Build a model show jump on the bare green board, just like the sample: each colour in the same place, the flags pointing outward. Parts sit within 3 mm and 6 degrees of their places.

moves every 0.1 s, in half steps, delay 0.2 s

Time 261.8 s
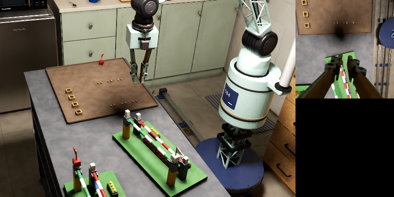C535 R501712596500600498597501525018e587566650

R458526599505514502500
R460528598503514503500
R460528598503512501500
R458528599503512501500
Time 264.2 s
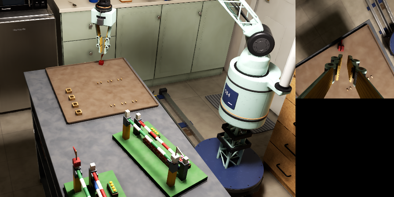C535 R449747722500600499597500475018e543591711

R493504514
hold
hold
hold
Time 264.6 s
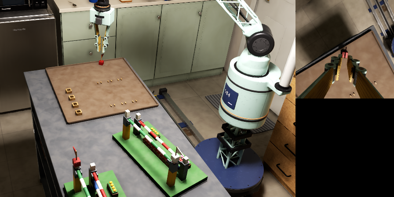C535 R446749728499600500597501476018e541594715

R500500500500502500500
R498506501
R497518499500500500500
R499532496
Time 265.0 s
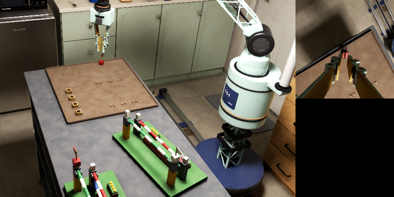C535 R446749727499600500597501475018e541594715

R499542498
R500548500
R500546500
R499536498
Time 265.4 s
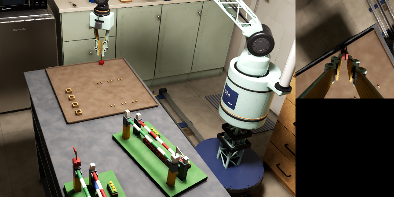C535 R446756727499600500597501475018e538597715

R500526500
R500520500
hold
hold
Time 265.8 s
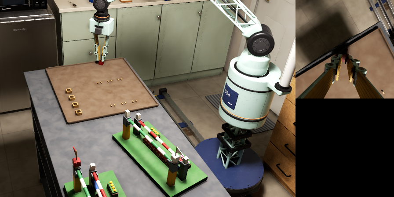C535 R446764727499600500597501475018e535602715

hold
R500500500500500500482
hold
hold
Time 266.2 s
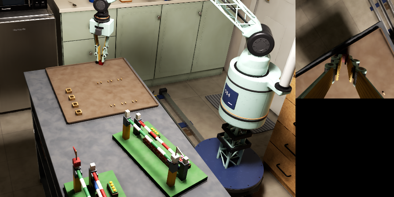C535 R446764727499600500597501475018e534602715

hold
hold
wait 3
R500484500
R500466500
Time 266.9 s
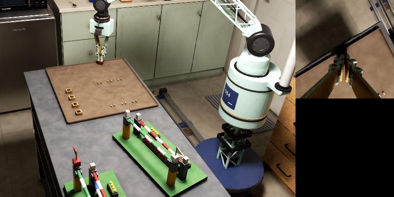C535 R446764727499600500597501475003e534602715

R502454499
R500456500
R501462497
R503470490
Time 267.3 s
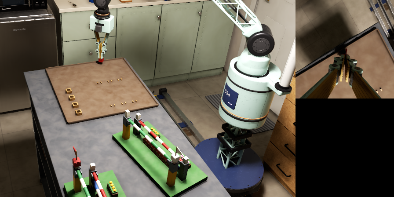C535 R446757727499600500597501475003e538597715

R507476474
R513474456500498500500
R519472434500494500500
R525470417499490498500
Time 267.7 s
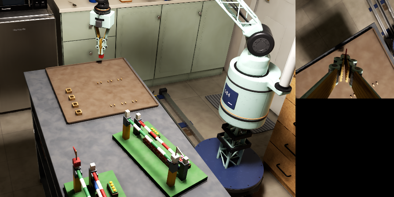C535 R446751724499600500597501475003e540594713

R527468405499486498500
R528468403499484498500
R528470403499484496500
R530472402499482496500
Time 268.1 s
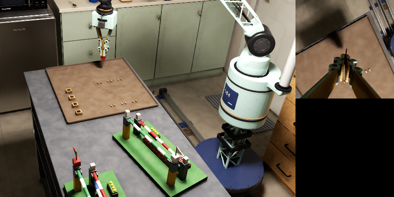C535 R451744707498600501598502482003e546587703

R530472402497482497500
R529472400497482499500
R527474401497482499500
R529474400499484496500
